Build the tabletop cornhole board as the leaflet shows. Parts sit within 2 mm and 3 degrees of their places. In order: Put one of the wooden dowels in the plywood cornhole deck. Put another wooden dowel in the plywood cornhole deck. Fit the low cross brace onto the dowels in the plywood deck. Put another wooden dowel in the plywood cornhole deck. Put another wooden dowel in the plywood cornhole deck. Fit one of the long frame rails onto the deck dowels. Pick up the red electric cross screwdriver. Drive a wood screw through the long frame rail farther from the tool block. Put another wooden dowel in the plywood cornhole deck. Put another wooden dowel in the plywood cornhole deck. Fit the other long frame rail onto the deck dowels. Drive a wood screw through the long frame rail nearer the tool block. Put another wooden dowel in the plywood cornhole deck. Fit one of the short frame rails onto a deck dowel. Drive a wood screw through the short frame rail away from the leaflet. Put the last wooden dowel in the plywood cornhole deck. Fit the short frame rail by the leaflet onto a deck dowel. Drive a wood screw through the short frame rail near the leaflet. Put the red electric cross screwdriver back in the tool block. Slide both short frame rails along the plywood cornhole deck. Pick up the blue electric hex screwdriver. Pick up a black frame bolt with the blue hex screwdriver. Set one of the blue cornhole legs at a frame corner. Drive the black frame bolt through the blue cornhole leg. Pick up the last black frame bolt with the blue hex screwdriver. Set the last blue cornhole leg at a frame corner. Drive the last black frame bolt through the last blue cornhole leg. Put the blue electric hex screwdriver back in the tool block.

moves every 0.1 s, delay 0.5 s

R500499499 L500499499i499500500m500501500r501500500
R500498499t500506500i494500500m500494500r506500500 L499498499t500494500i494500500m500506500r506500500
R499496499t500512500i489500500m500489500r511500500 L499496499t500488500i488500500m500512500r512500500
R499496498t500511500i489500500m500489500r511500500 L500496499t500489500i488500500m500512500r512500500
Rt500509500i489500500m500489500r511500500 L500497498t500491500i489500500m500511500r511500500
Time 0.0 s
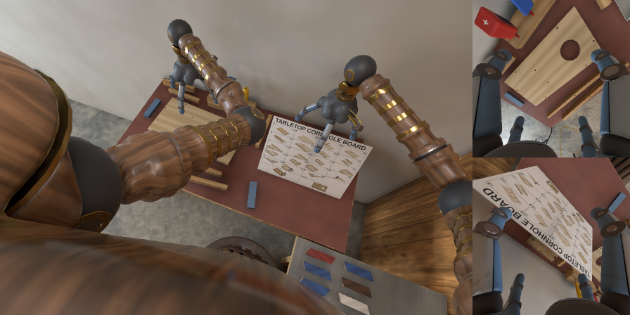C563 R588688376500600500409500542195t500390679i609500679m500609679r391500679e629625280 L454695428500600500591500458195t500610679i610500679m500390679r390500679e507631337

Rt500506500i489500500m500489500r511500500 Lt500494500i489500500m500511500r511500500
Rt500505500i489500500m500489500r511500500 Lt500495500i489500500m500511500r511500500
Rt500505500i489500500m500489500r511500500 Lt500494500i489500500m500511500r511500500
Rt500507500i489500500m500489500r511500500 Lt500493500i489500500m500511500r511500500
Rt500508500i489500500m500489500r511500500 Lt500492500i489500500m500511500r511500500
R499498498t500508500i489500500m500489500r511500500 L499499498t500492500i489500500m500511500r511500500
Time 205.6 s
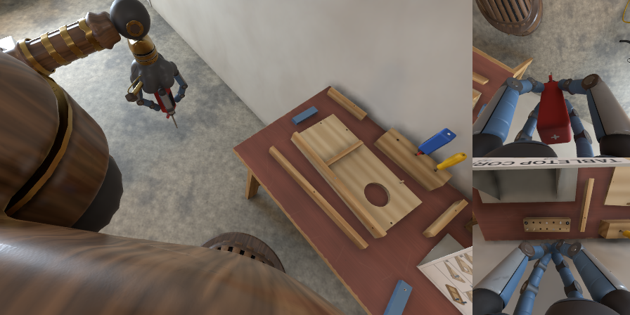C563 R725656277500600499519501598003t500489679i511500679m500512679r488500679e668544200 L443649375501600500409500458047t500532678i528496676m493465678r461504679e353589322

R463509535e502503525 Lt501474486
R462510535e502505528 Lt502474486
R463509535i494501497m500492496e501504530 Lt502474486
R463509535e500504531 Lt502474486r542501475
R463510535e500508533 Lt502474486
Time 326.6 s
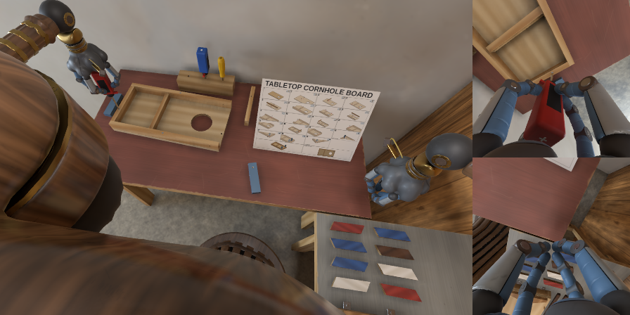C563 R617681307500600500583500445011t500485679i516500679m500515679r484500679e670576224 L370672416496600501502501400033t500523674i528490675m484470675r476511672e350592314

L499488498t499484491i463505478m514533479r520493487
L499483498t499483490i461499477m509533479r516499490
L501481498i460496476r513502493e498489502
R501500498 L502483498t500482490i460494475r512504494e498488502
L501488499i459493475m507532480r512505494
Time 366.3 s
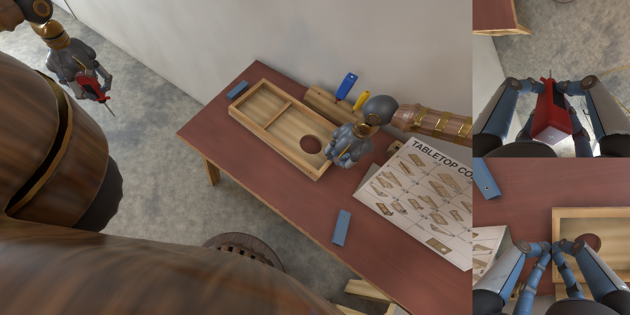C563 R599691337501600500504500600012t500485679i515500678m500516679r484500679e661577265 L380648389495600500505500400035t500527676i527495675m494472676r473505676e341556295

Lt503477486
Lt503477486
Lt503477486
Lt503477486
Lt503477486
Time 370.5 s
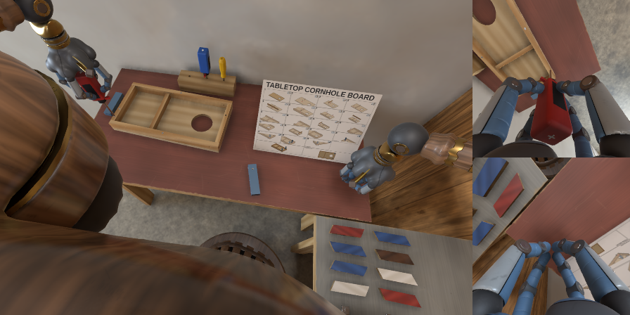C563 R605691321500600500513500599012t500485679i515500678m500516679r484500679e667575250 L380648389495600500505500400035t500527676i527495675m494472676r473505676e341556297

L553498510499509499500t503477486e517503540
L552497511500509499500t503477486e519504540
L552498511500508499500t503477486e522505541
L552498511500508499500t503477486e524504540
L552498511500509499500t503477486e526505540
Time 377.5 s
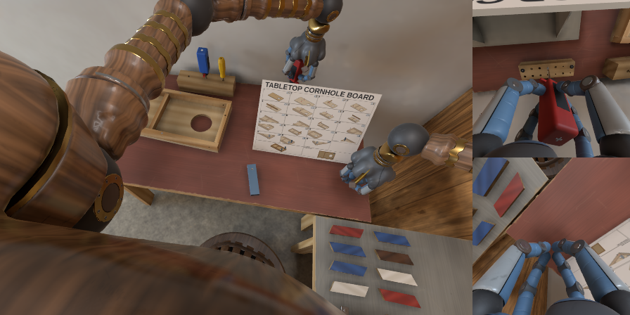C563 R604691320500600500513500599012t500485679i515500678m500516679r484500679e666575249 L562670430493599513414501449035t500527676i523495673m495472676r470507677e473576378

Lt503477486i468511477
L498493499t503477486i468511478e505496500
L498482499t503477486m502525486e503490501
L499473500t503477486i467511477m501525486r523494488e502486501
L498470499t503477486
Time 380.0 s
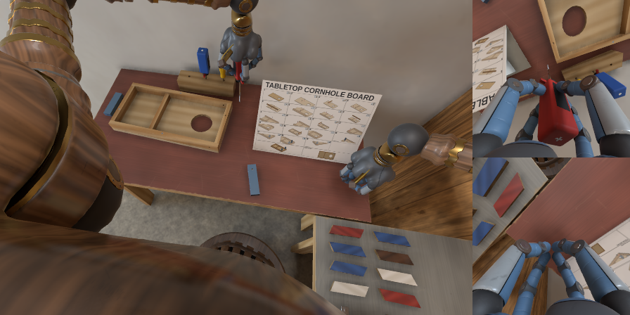C563 R605690320500600500513500599012t500485679i515500678m500516679r484500679e666575249 L500652413499599516402502482035t500527676i523495673m494472675r469507677e401558370

Lt504477486i469514479r526491486
Lt504477486m498526485
Lt504477486
Lt504477486r526491485
Lt504477486
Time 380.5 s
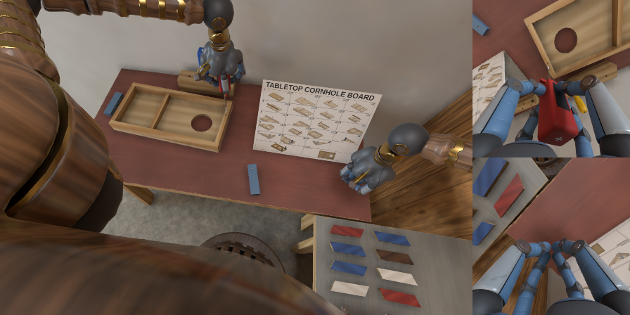C563 R605691321500600500513500599012t500485679i515500678m500516679r484500679e667575249 L489657404500599515401502488035t500527676i523495673m494472675r469507677e392560366

Lt504477486
Lt504477486i470514480
L500498499t504477486
Lt504477486m497526485
L501498499t504477486i470515480
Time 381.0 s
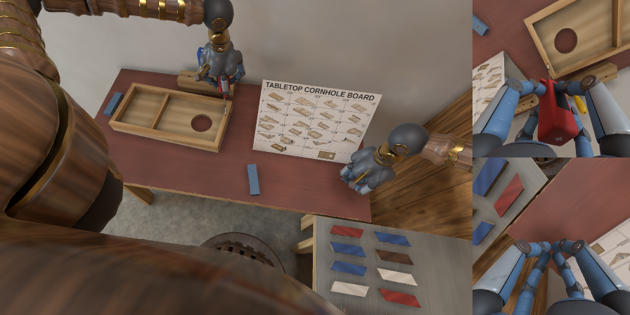C563 R605691321500600500513500599012t500485679i515500678m500516679r484500679e666575249 L489657404500599515401502488035t500527676i523495673m494472675r470506677e392560366

Lt504478486
Lt504477486r527490485
Lt504477486
Lt504477486
L500498498500501500500t504477486
L500499498499502501500t504477486r527490484
L499500499498502501500t504478486m496526485
L499500499t504478486
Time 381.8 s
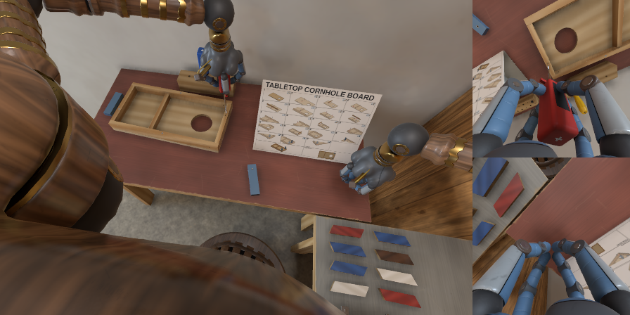C563 R605691321500600500513500599012t500485679i515500678m500516679r484500679e666575249 L489657404500599515401502488035t500527676i523496673m494472675r470506677e392560366

Lt504478486i471515481
Lt504478486
Lt504478486
L500499498t504478486
L500502498t504478486
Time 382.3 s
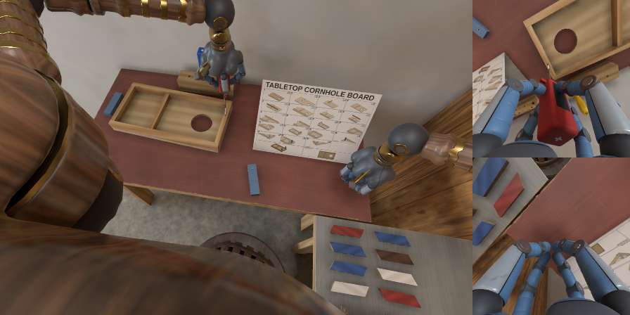C563 R605691321500600500513500599012t500485679i515500678m500516679r484500679e666575249 L489657404499599513401501490035t500527676i523496673m494472675r470506677e393560366

L500504499t504478486i471516481
L500504499t504478486
L500503499t504478486m495526485
L500501499t504478486
Lt504478486
Lt504478486r528489483
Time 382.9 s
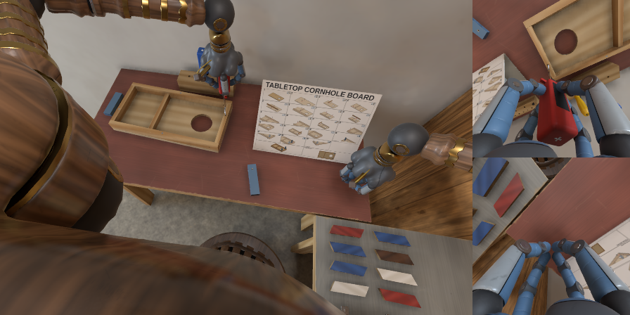C563 R605691321500600500513500599012t500485679i515500678m500516679r484500679e666575249 L489659404499599513401500490035t500527676i523496673m494472675r470506677e393561367

Lt504478486
L500501499t504478486
L500509499t504478486e506506503
L500516498t504478487e505509503
L500515498t504478487e506509503
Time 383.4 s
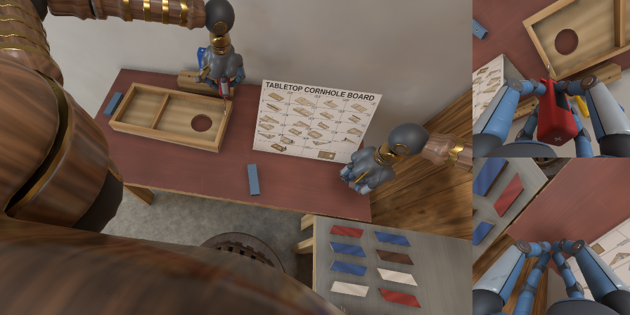C563 R605691321500600500513500599012t500485679i515500678m500516679r484500679e666575249 L489660404499599513401501490035t500527675i523496673m494472675r470506677e393562367

L499511499t504478487i472516482m494526485
L499507499t504478487
L499506498t504478487
L500505499t504478487
L500506499t504478487
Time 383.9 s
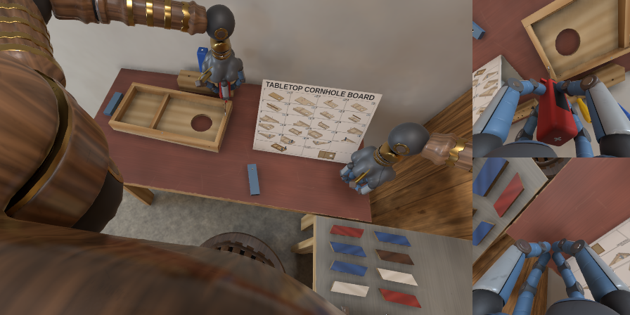C563 R605690321500600500513500599012t500485679i515500678m500516679r484500679e666575249 L489666404499599513401500490035t500527675i524496673m494472675r470506677e394565367

L499507499t504478487
Lt504478487
Lt500480489i474505485m507529482r532493481
L499507499
L499507499
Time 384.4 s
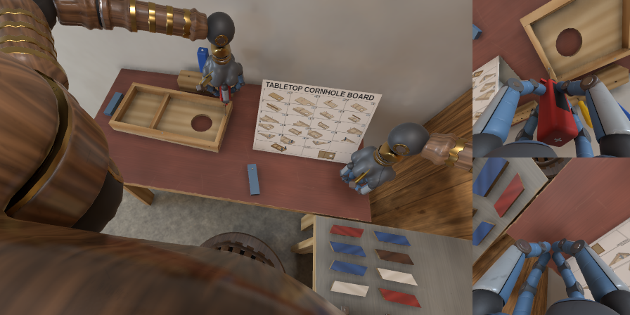C563 R605690321500600500513500599012t500485679i515500678m500516679r484500679e666575250 L490669405499599513401501490035t500527675i523495673m493472675r469507676e394567368

hold
hold
L499507499
hold
L498507499
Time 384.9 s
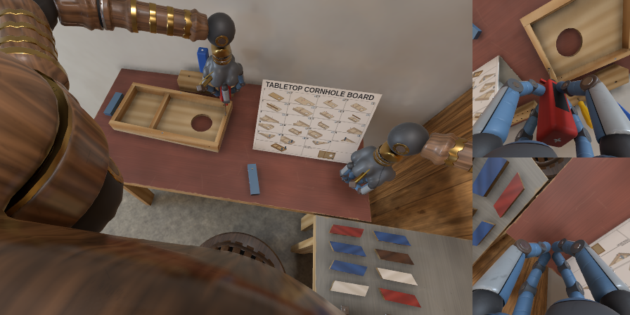C563 R605691321500600500513500599012t500485679i515500678m500516679r484500679e666575250 L490669405499599513401501490035t500527675i523494673m494472675r470507676e394568368

L498507500
hold
L499507499
L499507499
hold
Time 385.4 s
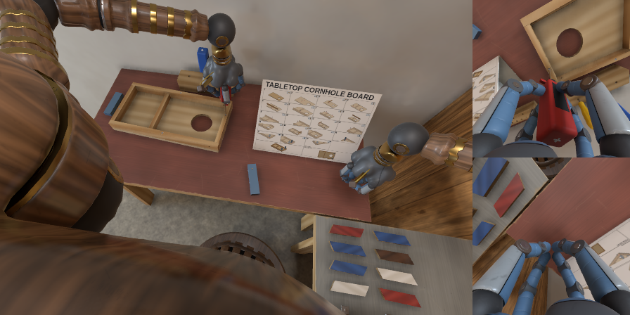C563 R605690321500600500513500599012t500485679i515500678m500516679r484500679e666575250 L490670405499599513401500489035t500527675i523494673m494472675r470507676e394568368

L499507500
hold
L499507499
hold
L498507499
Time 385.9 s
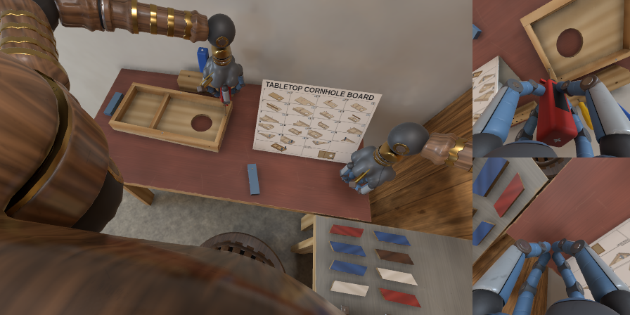C563 R605690321500600500513500599012t500485679i515500678m500516679r484500679e666575250 L490670405499599513401500489035t500527675i523494673m494472675r470507676e395568368

hold
L499507499
hold
L499507500
hold
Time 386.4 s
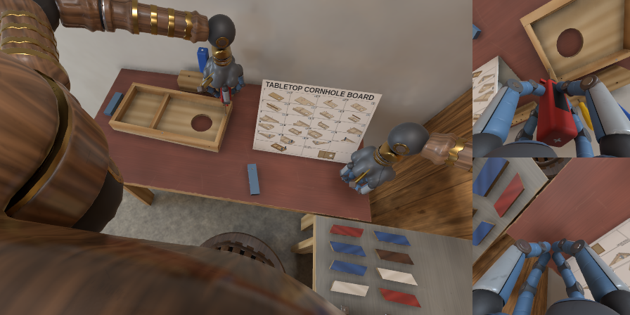C563 R605690321500600500513500599012t500485679i515500678m500516679r484500679e666575250 L489670405499599513401500489035t500527675i523493673m494472675r470507676e395568368

hold
hold
hold
hold
L499507499
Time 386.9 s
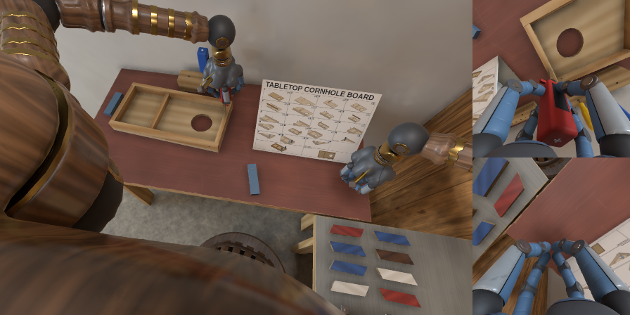C563 R605690321500600500513500599012t500485679i515500678m500516679r484500679e666575250 L490671405499599513401500489035t500526675i523493673m494472675r470507676e395569368

hold
hold
hold
hold
hold
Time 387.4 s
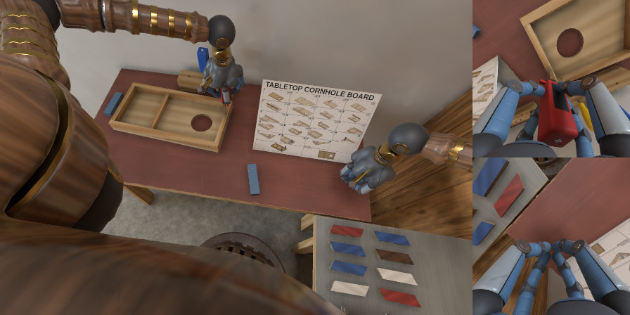C563 R605690321500600500513500599012t500485679i515500678m500516679r484500679e666575250 L490671405499599513401500489035t500526675i522492673m491472675r470508676e395569368

hold
L499507499
hold
hold
hold
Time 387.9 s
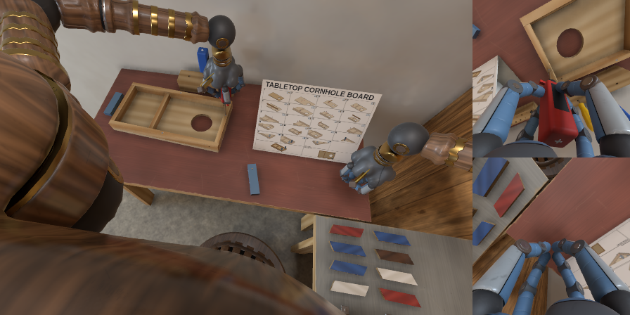C563 R605690321500600500513500599012t500485679i515500678m500516679r484500679e666575250 L490671405499599513401500488035t500526675i522491672m491472675r469509676e395569368

hold
hold
L499498499
L498489499
L498476500e497485499
L494467500501502500500i473505482m504529482r530494482e495478498
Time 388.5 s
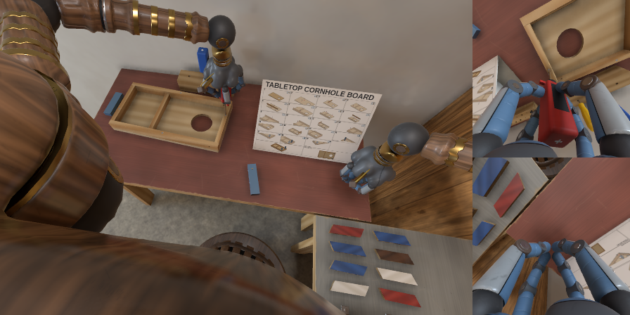C563 R605690321500600500513500599012t500485679i515500678m500516679r484500679e666575250 L490671405499599513401500488035t500526675i521491672m490471675r469509676e395569368

L479474501500506500500e484482490
L463486506500511500500i471503481m501529482r529496482e472488482
L453494511500514499500e468494477
L452498515500514499500e470495477
L457500521500514500500
